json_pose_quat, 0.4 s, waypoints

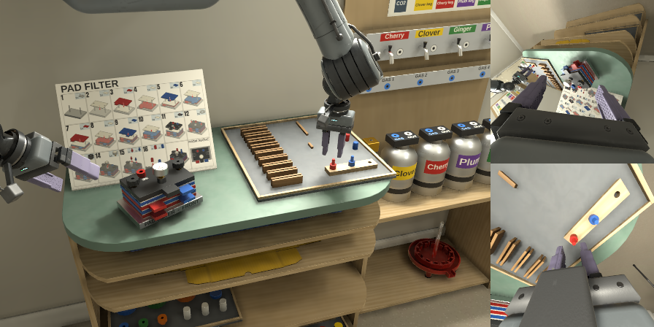R 170 -453 84, 0 0 -100, -47 -88 0, 32. L -139 175 244, 41 -54 -73, 35 83 -43, 94. Base. Camera -953 -77 735, 85 -9 -51, -12 -99 -1
{"right": {"position": [0.170, -0.453, 0.084], "rotation": [0.001, -0.971, 0.240, -0.001], "gripper": 0.032}, "left": {"position": [-0.139, 0.175, 0.244], "rotation": [0.255, 0.115, 0.923, -0.263], "gripper": 0.094}, "base": [0.000, 0.000, 0.000]}

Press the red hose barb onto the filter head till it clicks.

{"right": {"position": [0.172, -0.459, 0.082], "rotation": [0.001, -0.970, 0.244, 0.000]}}
